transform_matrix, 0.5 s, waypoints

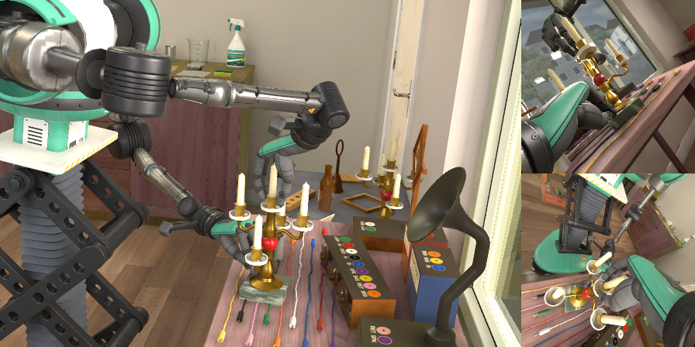R 481 -112 273, 0 1 -100, -80 60 1, 25, tips 15 27 124, 24 67 125, 6 67 126, -10 40 66, -22 39 60. L 451 -79 102, 63 -44 -64, -53 36 -77, 0, tips 14 -46 122, 23 -48 125, 5 -51 126, -10 -43 56, -22 -41 51. Base. Camera 657 -1238 703, -17 93 -32, 98 20 6
right matrix: -0.604 -0.797 -0.005 0.481 -0.797 0.604 0.009 -0.112 -0.004 0.009 -1.000 0.273; gripper: 0.025; thumb: 0.015 0.027 0.124; index: 0.024 0.067 0.125; middle: 0.006 0.067 0.126; ring: -0.010 0.040 0.066; little: -0.022 0.039 0.060
left matrix: -0.565 -0.530 0.633 0.451 -0.825 0.359 -0.436 -0.079 0.004 -0.768 -0.640 0.102; gripper: 0.000; thumb: 0.014 -0.046 0.122; index: 0.023 -0.048 0.125; middle: 0.005 -0.051 0.126; ring: -0.010 -0.043 0.056; little: -0.022 -0.041 0.051
base: 0.000 0.000 0.000

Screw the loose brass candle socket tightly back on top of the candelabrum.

right matrix: -0.310 -0.951 -0.001 0.482 -0.951 0.310 0.001 -0.112 0.000 0.001 -1.000 0.272; thumb: 0.014 0.027 0.124; ring: -0.010 0.040 0.065; little: -0.021 0.039 0.059
left matrix: -0.565 -0.531 0.632 0.452 -0.825 0.360 -0.435 -0.079 0.004 -0.767 -0.641 0.101; thumb: 0.017 -0.055 0.119; index: 0.022 -0.044 0.123; middle: 0.005 -0.045 0.122; little: -0.022 -0.042 0.051
